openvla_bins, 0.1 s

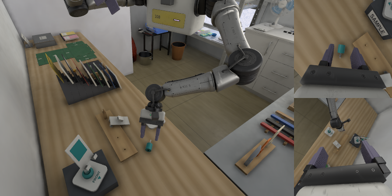R -136 -324 547, 46 88 9, -24 22 -94, 94. L 12 153 645, -14 99 2, -98 -15 15, 48. Camera 609, 1 -76 -65

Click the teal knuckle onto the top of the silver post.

128 128 128 128 128 128 255 128 129 129 128 128 128 130
